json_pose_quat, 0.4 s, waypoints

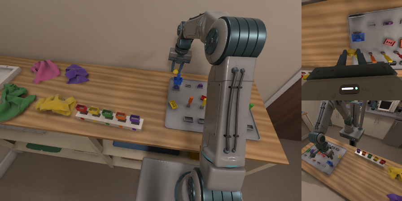R 634 111 1048, 0 7 -100, -3 -100 -7, 30. Base. Camera -3 161 1573, 60 9 -79, 15 -99 0
{"arm": {"position": [0.634, 0.111, 1.048], "rotation": [0.036, -0.999, 0.014, -0.001], "gripper": 0.030}, "base": [0.000, 0.000, 0.000]}

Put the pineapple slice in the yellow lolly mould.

{"arm": {"position": [0.551, 0.241, 1.043], "rotation": [0.026, -0.999, 0.021, 0.002], "gripper": 0.029}}
